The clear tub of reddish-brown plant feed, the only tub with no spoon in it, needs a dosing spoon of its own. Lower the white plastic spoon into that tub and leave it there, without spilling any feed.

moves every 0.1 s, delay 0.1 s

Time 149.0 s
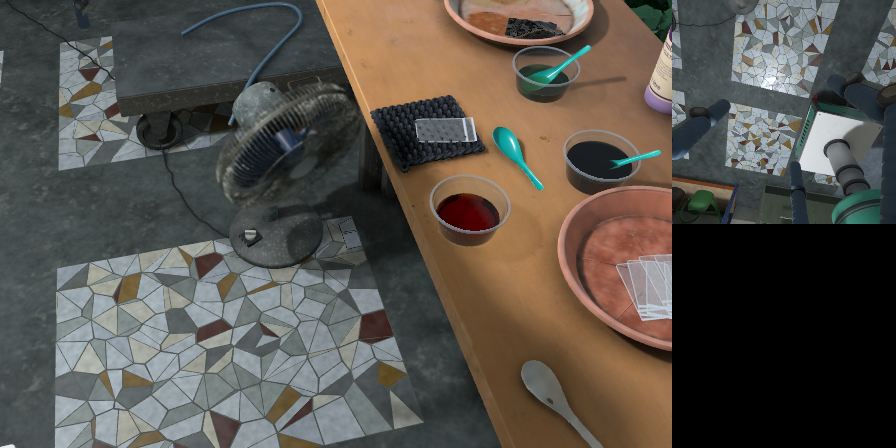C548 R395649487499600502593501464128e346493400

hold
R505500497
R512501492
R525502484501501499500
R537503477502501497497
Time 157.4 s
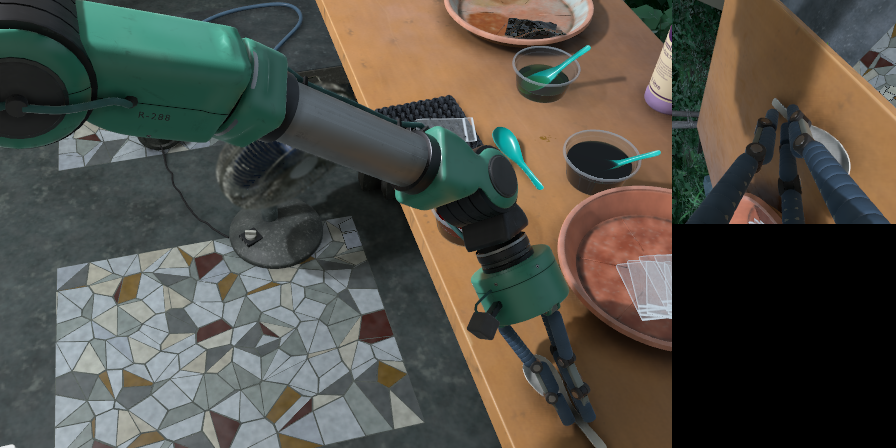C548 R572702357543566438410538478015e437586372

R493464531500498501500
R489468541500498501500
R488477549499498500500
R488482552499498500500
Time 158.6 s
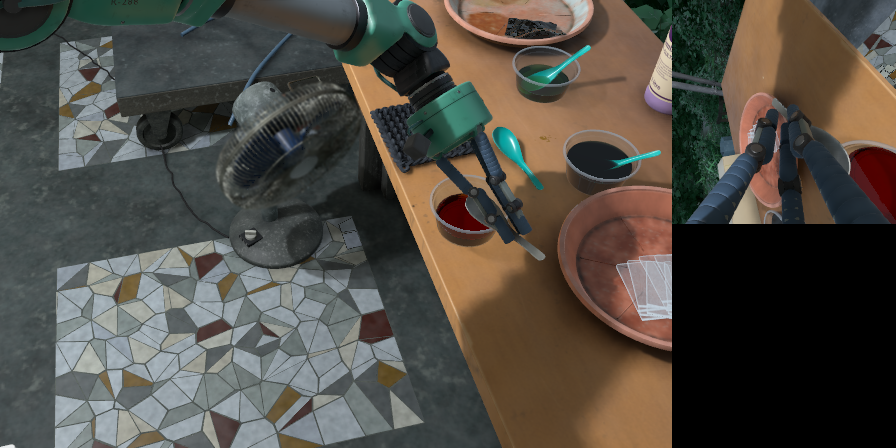C548 R560684416552555434415542467015e424585403

R492504534495500496500
R495502522497499498500
R498502510
R499500504500500499500
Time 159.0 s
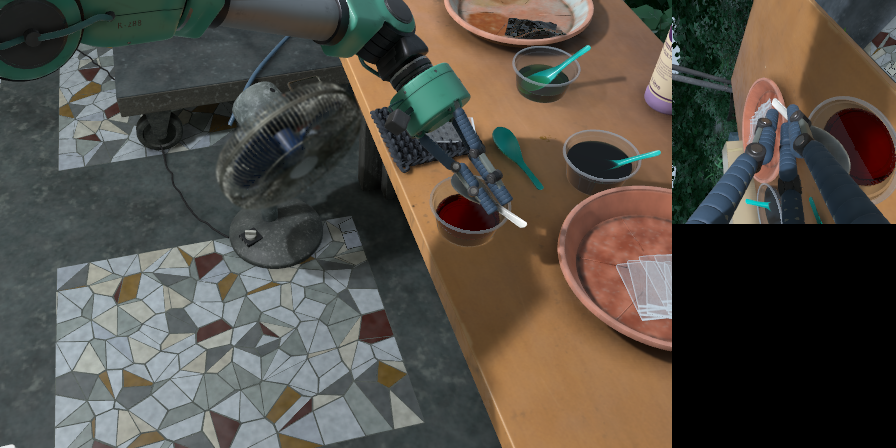C548 R557685429555548431417544465015e420599412

hold
hold
R500501500497500498500
R500502501494500495500
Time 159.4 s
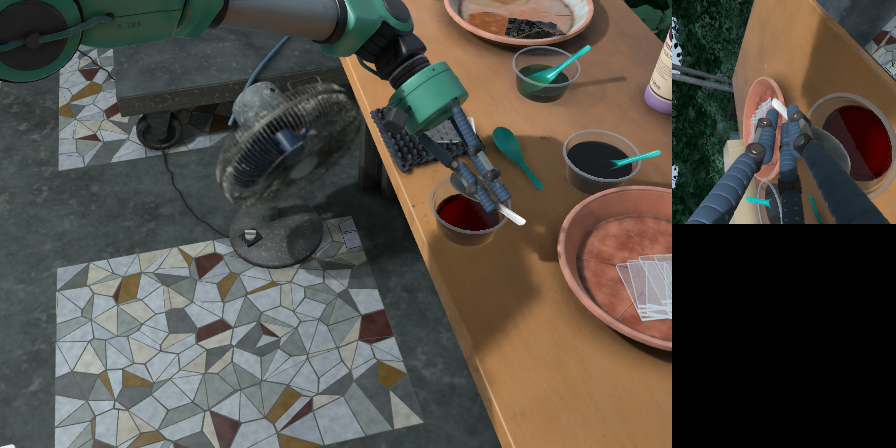C548 R557685429555547431417544465015e420600413

R499504502490500492500
R498503503487499490500
R497506504487499490500
R496508505489500490500
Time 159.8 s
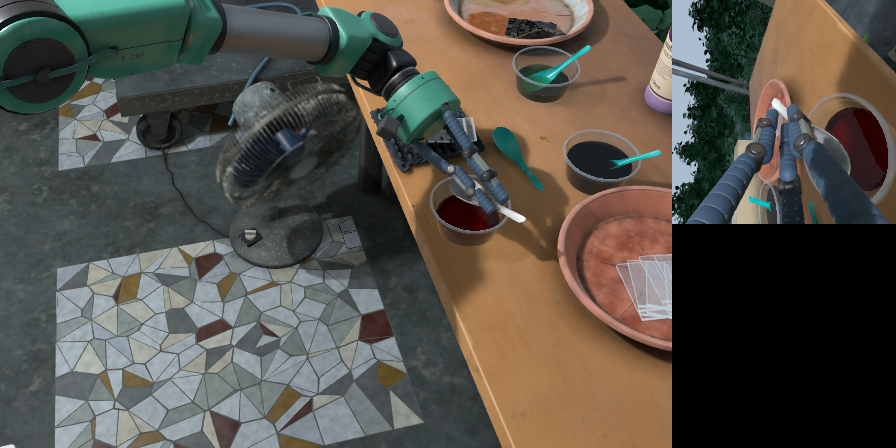C548 R556687430559532426422547458015e418612415

R497509503492500493500
R498510501495500496500
R500507500
R500506499e497514498
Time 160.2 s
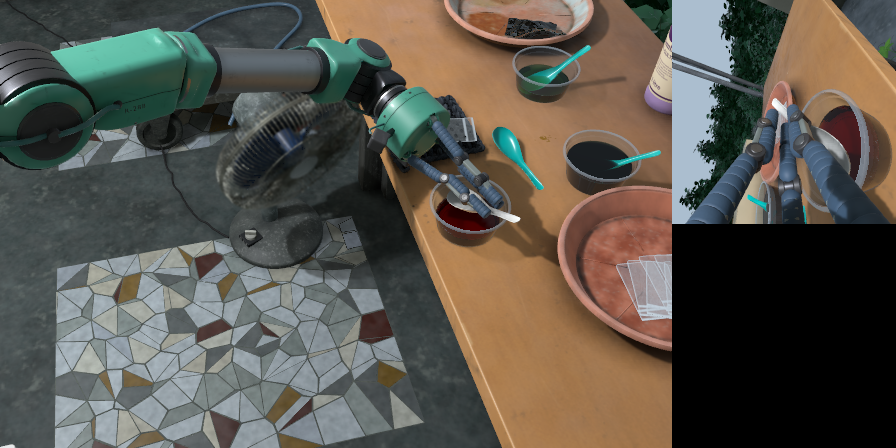C548 R555690431561520423426549454015e415632415

R500503499e499502500
Re500498500
Re500500500
hold
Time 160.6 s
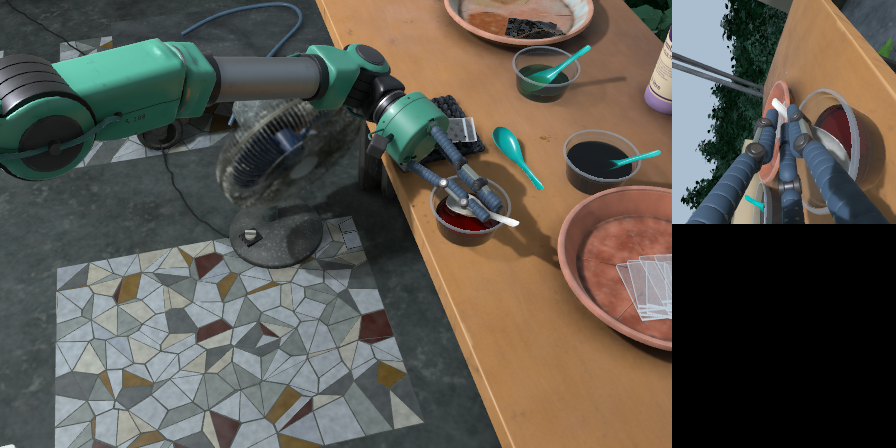C548 R555692431561520423426549454015e414636415

hold
hold
R500500500500500500510
R500500500500500500509e500499500
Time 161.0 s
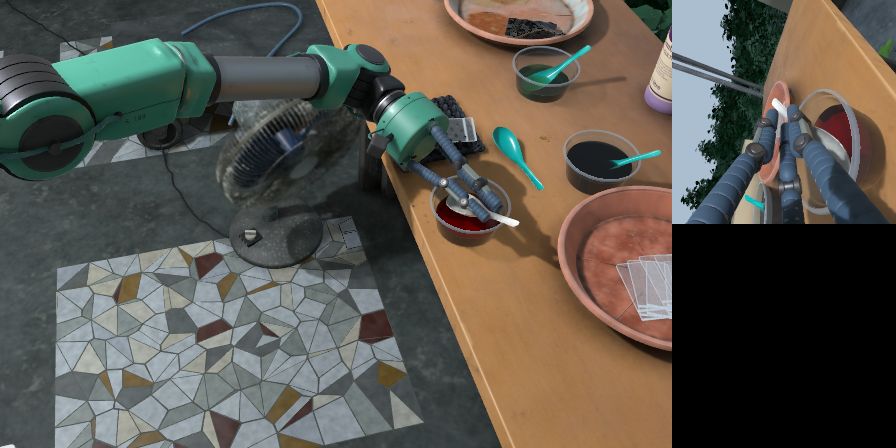C548 R555692431561520423426549454015e414636415

Re500498500
hold
hold
hold
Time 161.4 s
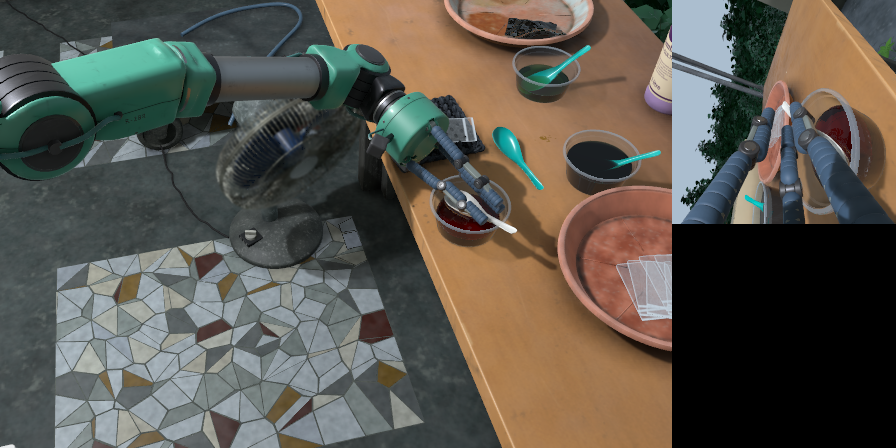C548 R555692431561520423426549454024e414636415

R500493501e503481502
R500482501e507456506
R499469503502500501540e510435508
R496464505506500505540e509420508
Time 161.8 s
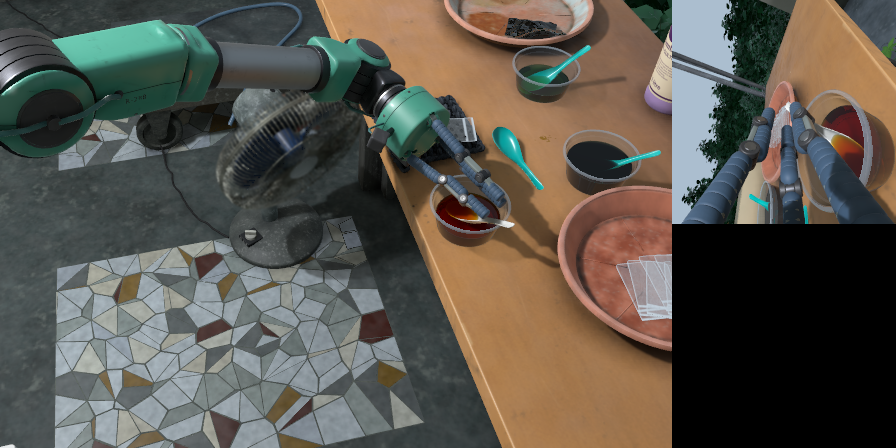C548 R556687432561519423426549453024e415629416

R493463508510500508540e505413506
R490465510513501511540
R488472512515501512540
R488475515515501512540
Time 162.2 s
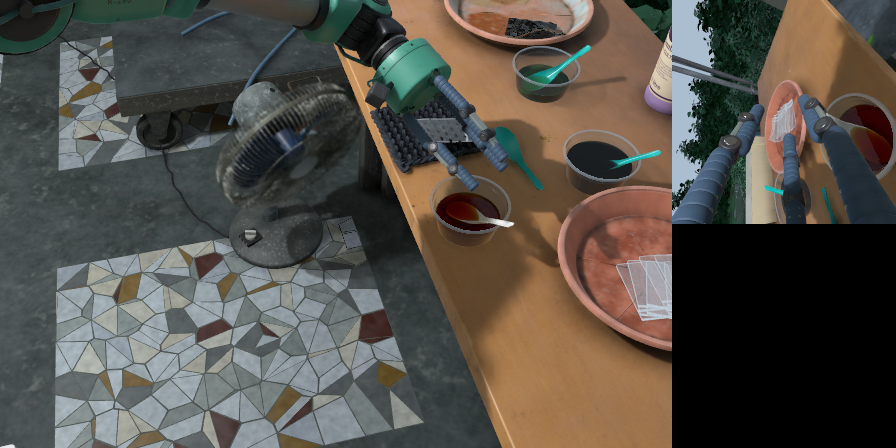C548 R553674435559536427421547460063e418596418

R486477517514501512540
R485481519513501511540
R485484518511500509522
R488487514507500506500
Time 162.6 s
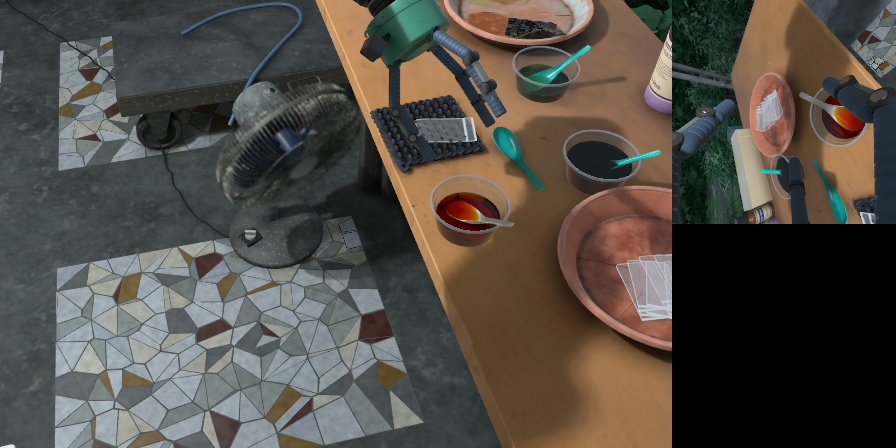C548 R547665442551557436415542468128e416576417

R492493510
hold
hold
hold
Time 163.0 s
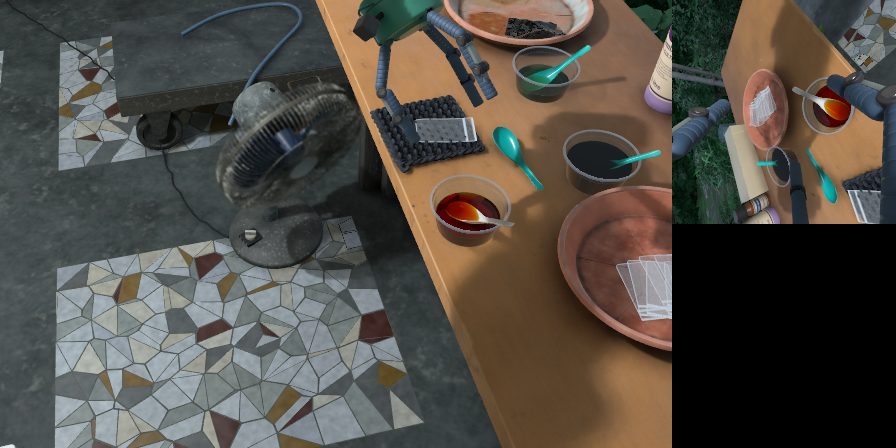C548 R544662446549561438413540470128e414570418

hold
hold
hold
hold
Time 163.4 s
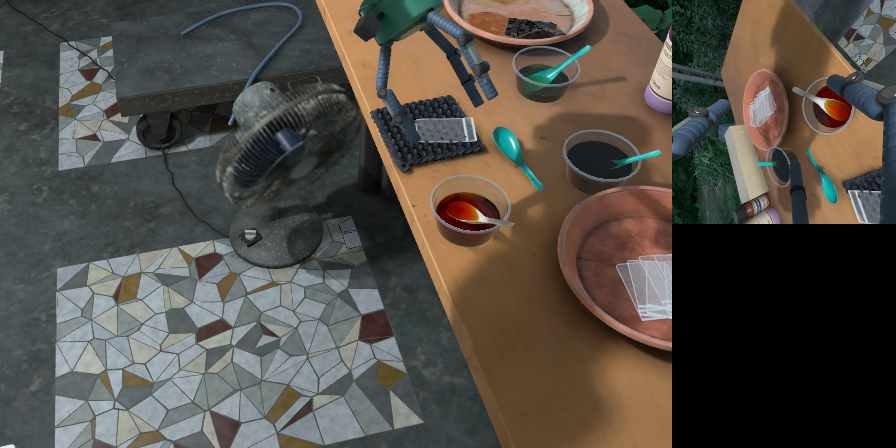C548 R544662446549561438413540470128e414570418

hold
hold
hold
hold
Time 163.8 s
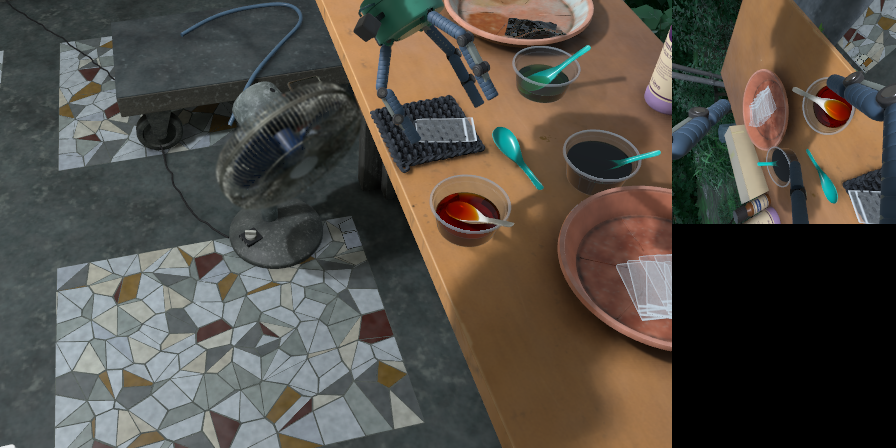C548 R544662446549561438413540470128e414570418

hold
hold
hold
hold
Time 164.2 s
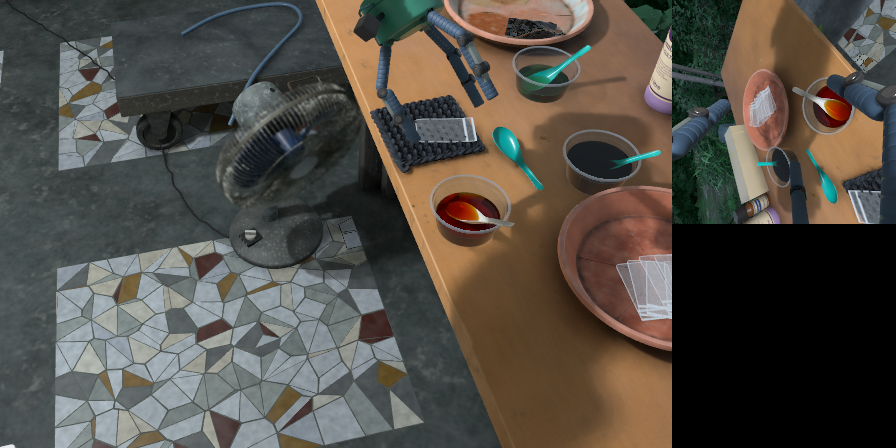C548 R544662446549561438413540470128e414570418

hold
hold
hold
hold
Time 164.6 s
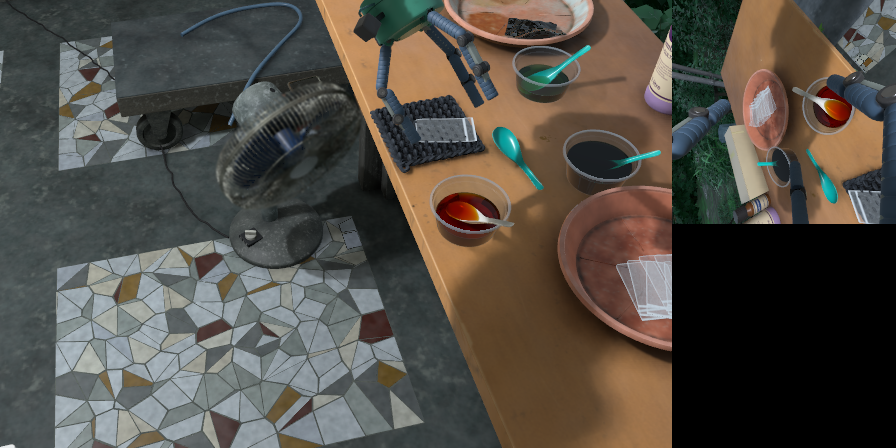C548 R544662446549561438413540470128e414570418

done
